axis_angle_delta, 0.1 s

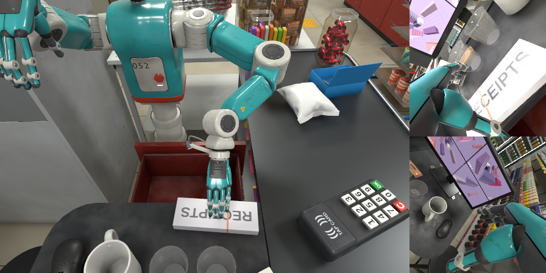R 414 -34 1202, 0 0 -100, 100 0 0, 63, tips 10 -8 81, 14 69 82, 3 70 83, -8 70 80, -19 69 68. L 426 186 883, 9 -1 -100, -99 6 -9, 63, tips 10 16 76, 14 -81 74, 3 -85 73, -9 -86 71, -20 -82 56. Camera 700 192 1359, -69 -5 -72, -2 100 -4

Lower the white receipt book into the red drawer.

right position: 0.0 0.0 0.0; rotation: 0.65 -0.76 0.00 0.1
left position: 1.5 0.0 -2.6; rotation: 0.33 -0.90 -0.29 0.1; thumb: 0.1 -0.5 0.1; index: 0.0 0.4 0.2; middle: 0.0 0.3 0.1; ring: 0.0 0.0 0.0; little: 0.0 0.0 -0.1
